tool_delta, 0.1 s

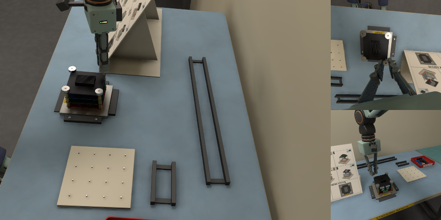R -118 557 682, 0 100 1, -33 -1 95, 17. Base. Camera 675, 7 73 68, 100 -9 0

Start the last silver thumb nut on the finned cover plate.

R500500505501500500492 B500500500
